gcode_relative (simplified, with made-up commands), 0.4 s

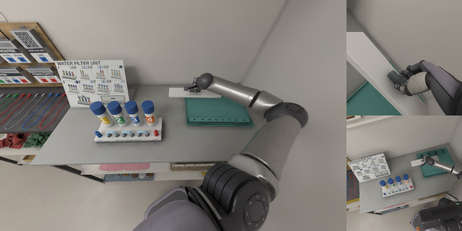R 531 -444 158, 18 -12 -98, 84 -51 22, 10, tips 13 27 104, 20 50 105, 5 50 105, -8 36 47. Base. Head -31 52. Camera 115 -42 613, 53 -32 -79, -51 -86 0

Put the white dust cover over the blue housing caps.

G91 G1 X11.7 Y86.8 Z36.9 A0.2 B0.3 C0.4 S0.0
